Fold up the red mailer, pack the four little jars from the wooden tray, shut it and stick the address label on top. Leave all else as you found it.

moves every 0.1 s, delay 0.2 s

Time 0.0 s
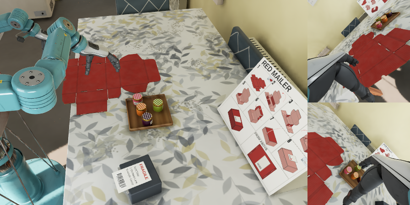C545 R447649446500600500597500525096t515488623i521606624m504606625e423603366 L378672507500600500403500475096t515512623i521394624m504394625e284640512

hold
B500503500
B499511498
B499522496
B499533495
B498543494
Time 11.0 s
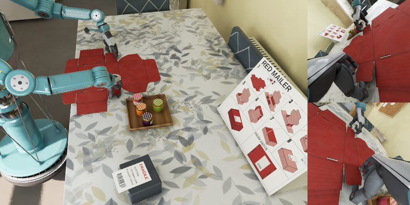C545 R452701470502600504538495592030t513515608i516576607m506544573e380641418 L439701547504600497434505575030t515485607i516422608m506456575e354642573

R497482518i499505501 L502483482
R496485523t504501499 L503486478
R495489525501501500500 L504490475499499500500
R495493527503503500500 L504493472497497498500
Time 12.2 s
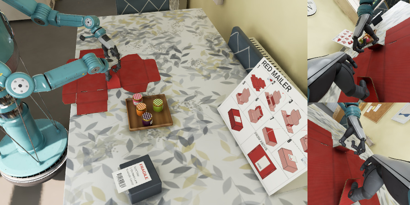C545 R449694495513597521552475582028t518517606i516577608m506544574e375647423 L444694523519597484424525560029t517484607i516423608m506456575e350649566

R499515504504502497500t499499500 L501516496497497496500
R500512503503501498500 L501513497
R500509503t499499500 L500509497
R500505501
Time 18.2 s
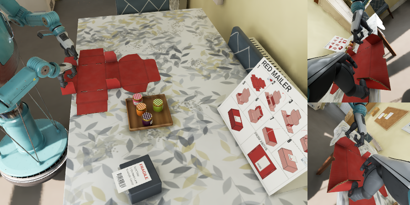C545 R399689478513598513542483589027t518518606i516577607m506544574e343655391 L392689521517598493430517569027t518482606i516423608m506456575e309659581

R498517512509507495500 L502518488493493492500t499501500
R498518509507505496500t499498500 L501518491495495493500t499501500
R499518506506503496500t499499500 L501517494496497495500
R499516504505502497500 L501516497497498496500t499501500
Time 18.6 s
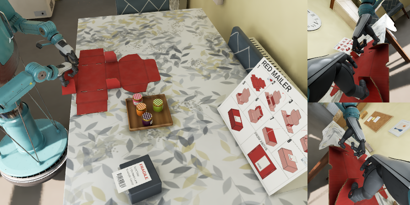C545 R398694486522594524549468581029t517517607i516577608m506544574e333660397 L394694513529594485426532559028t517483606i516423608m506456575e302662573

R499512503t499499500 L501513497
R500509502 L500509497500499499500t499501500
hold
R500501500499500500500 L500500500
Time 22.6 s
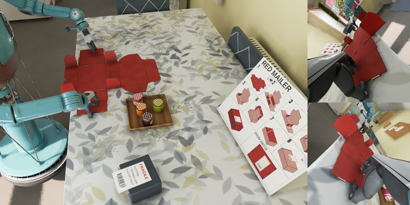C545 R430705446522597512511485598030t516515608i516577608m506544574e357645387 L410705562525597497456514589031t515486608i516423608m506456575e321648594

R498491503513497498500t501503498 L499491497488502495500t501496498
R498490503514497498500 L499490497487503494500t501496498
R498489503515497498500 L499490496486503493500
R498489504516497498500t501503498 L499489496486503492500t501497498
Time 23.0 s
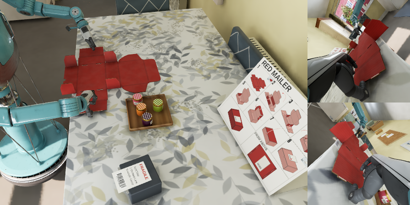C545 R429701446524593527508470595031t516515607i516577608m506544574e355646387 L409701562531593483460529587030t516485607i516423608m506456575e319649594

R498487505514497498500 L499487495487503493500
R498485506511498498500 L500485493490502495500
R497482510507499499500 L501482490494501497500
R497480514 L502480487
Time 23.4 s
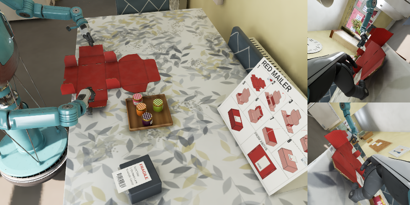C545 R429696447525585546503452588028t516517606i516577608m506544574e353649388 L409696561539585465468548581027t516482606i516423608m506456575e317651592

R497478517 L502479484t501500500
R496479517t501499500 L502479483t501501500
R497487512 L501487488t501502500
Rt501498500 L501495494t501502500
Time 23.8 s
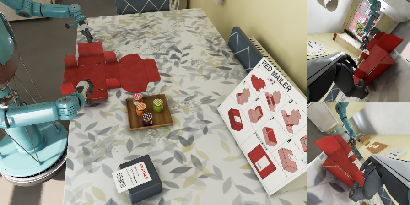C545 R428687452525583549503449586027t516519606i516577608m506544574e352648387 L410687556540583462469551580026t516481606i516423608m506456575e316651593

R500499502
Rt501498500
Lt501501500
R499498503 L500498497
R497489513 L502489486t501501500
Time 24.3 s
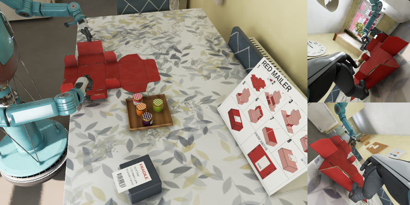C545 R428685454525583549503449586028t516517606i516577608m506544574e352648386 L410685554540583462469551580028t516483606i516423608m506456575e316650593

R495480524e504495497 L504481475
R494478531497501501500e509493497 L505478468503500502500t500501500
R495482533493501502500 L506482466507499504500
R495488535489502502500 L507489466509498505500
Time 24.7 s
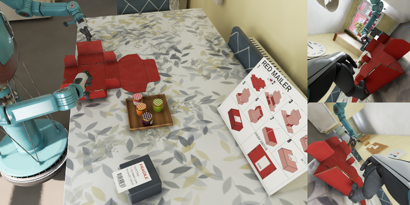C545 R427680459525583549503449586029t516516607i516577608m506544574e353647386 L411680548540583462469551580029t517484607i516423608m506456575e317650593

R495494536487503502500 L507494465511497506500
R495500535486503502500 L507500465512497507500
R496505532485503502500t499500500 L507505468513497507500
R497509526486503502500 L506509475513497507500
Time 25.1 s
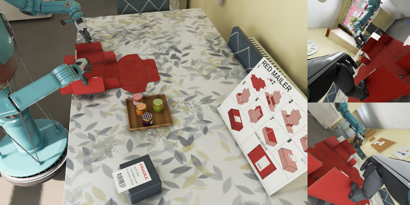C545 R424675473524590535506462592029t517516607i516577608m506544574e360644388 L414675534534590474464538585030t516484607i516423608m506456575e325648593

R498510518487503502500 L504511482513496507500t500499500
R500512511487503502500 L503513490512496506500
R501514505488503502500 L502514495510497505500
R501515500489503502500 L501514501510498505500
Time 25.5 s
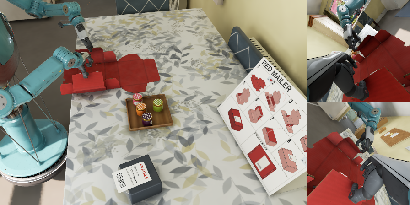C545 R423679483522596515511483598029t516516607i516577608m506544574e368645397 L416679524525597494457517589029t516484607i516423608m506456575e336649586

R501515497489502502500 L500515504510498505500
R501513496491502501500 L500513505507498504500
R501509494 L500509506504499502500
R502499489501500500500t500501499 L498498510499501499500
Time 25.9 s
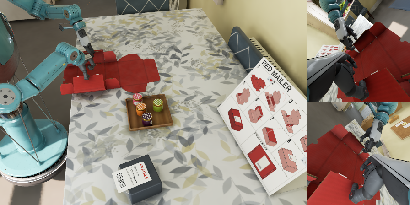C545 R423685483519598497515500599029t516516607i516577608m506544574e372645403 L416685524518598510453500588029t516483607i516423608m506456575e340648582

R503490482506498499500 L497489517494502497500
R504488473511497498500 L494488527490502495500
R505490466512498498500t501500500 L493490534489502495500t500500499
R504489470508499499500 L495490528493502496500
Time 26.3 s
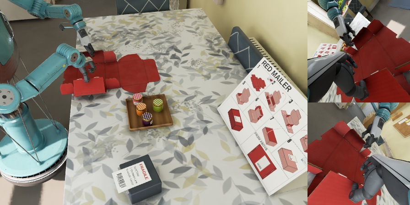C545 R424685478520598497515500599028t516517606i516577608m506544574e371644399 L415685529518598509454500589029t516483607i516423608m506456575e338647585

R504487480t501499500 L497487517
R503481487 L495480507500500501500
R502477490t500499500 L493473500501500502500
R501480495500500500500 L490475486502501503500t500501500
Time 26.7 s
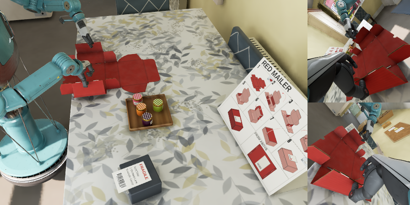C545 R426680467521597508513489598028t516517607i516577608m506544574e366640388 L413680539524597499456512589028t516483607i516423608m506456575e331645594

R500487501 L490484473502502504500
R500494502 L493499463501502504500
R500498501 L497511459501502504500
L498519458501501503500
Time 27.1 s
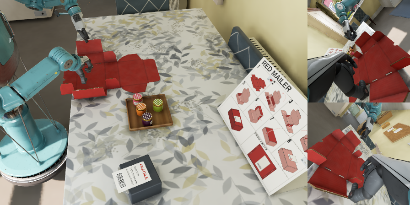C545 R426672465522597509513489598029t517516607i516577608m506544574e367637386 L409670534520598501457508590028t516483607i516423608m506456575e334642594

L499520460501501502500
L500516469501501501500
L500510480501501501500
L500505491
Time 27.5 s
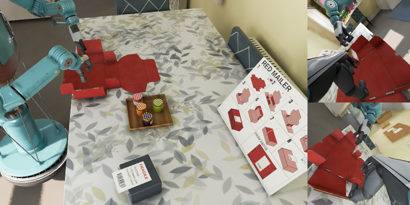C545 R426671465521597508513489599029t517516607i516577608m506544574e367637386 L408677517515599502458505591029t516484607i516423608m506456575e340647583

L500502497
hold
hold
hold
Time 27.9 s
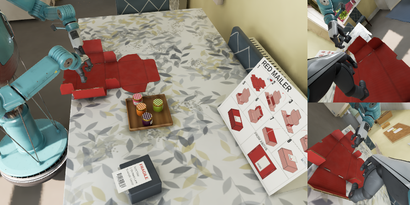C545 R426671465521597508513489599029t517516607i516577608m506544574e367637386 L408680512514599503459503591029t516484607i516423608m506456575e342649579

hold
L500500501
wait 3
Lt500500501i500499502
Lt501504508i500493510m499499511
Lt502513515i502483516m498491531
Lt498523515i503478514m498462547
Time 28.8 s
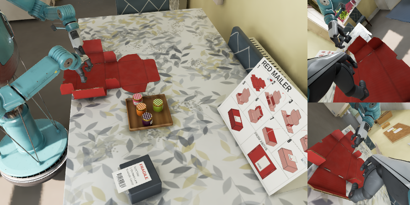C545 R426671465521597508513489598029t517516607i516577608m506544574e367637386 L408680512514599503459503591029t516484607i516422609m506456575e342649579

Lt497523509i504483507m498441538
Lt499517502i504492502m500446520
Lt500507499i503495499m501473503
Lt500503499m500489499
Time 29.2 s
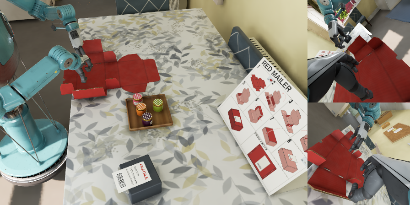C545 R426671465521597508513489598029t517516607i516577608m506544574e367637386 L408680512514599503459503591087t515508624i519398625m503414625e342649579

hold
Li500497499
hold
Rt500499503i500503505m500500503
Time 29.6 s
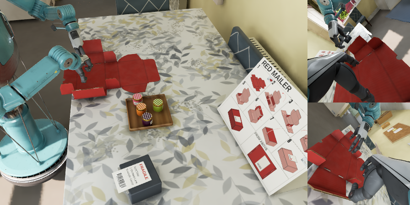C545 R426671465521597508513489598029t517516607i516577608m506544574e367637386 L408680512514599503459503591096t515512623i521398625m504395625e342649579

Rt501492512i500511514m499503520
Rt500483516i502521516m498525542
Rt496475513i504522511m498549546
Rt497480505i505513504m499558530
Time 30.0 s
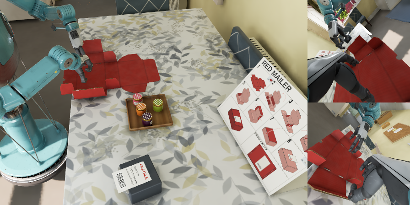C545 R426671465521597508513489598037t517512614i516585618m506544586e367637386 L408680512514599503459503591096t515512623i521396625m504394625e342649579

Rt500489501m500537510
Rt501495499i502503499m500520500
Rm500508500
hold
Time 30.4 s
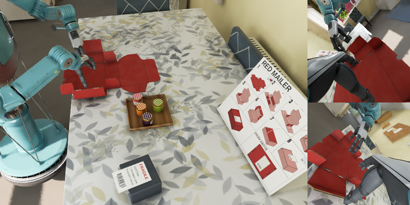C545 R426671465521597508513489598096t515489623i520603625m504600625e367637386 L408680512514599503459503591096t515512623i521396625m504394625e342649579

Ri500501500
hold
hold
hold
